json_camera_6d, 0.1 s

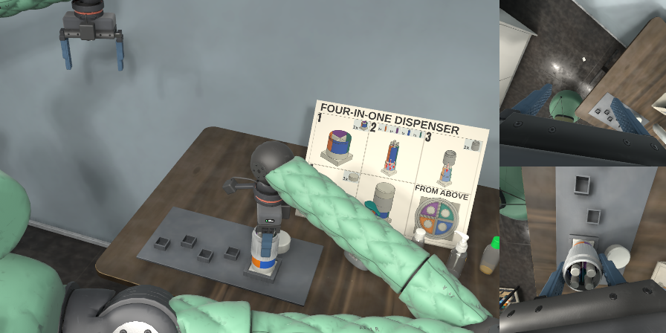R 34 164 1207, -5 82 57, -1 -57 82, 58. L -371 -245 1314, -6 82 57, 100 1 8, 110. Camera 1661, 5 -82 -57
{"right": {"position": [0.034, 0.164, 1.207], "rotation": [-0.999, -0.041, -0.036, -0.006, -0.573, 0.820], "gripper": 0.058}, "left": {"position": [-0.371, -0.245, 1.314], "rotation": [-0.064, -0.569, 0.820, 0.996, 0.009, 0.084], "gripper": 0.110}}

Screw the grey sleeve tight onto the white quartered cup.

{"right": {"position": [0.034, 0.164, 1.207], "rotation": [-0.999, -0.040, -0.036, -0.006, -0.573, 0.820], "gripper": 0.071}, "left": {"position": [-0.371, -0.245, 1.314], "rotation": [-0.065, -0.569, 0.820, 0.996, 0.009, 0.085], "gripper": 0.110}}
